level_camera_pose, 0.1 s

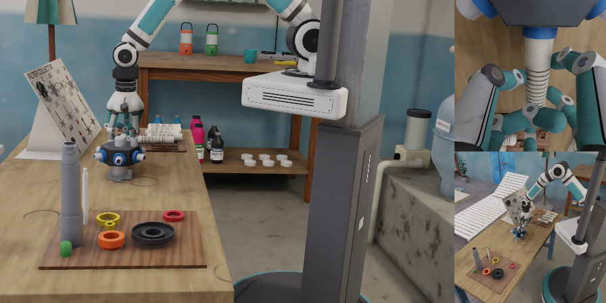R -279 416 1544, 0 100 1, -70 -1 72, 56, tips 0 -18 147, 42 -11 149, 15 23 149, -37 50 147, 20 7 93. Base. Camera 482, 2 27 96, 100 -6 0
R430604636500600501430499572056t500500500i500500500m500500500r500500500l500500500 B500500500

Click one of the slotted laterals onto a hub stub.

R430604633500600500430500572044t500501499i489501497m499494497r506493500 B500500499
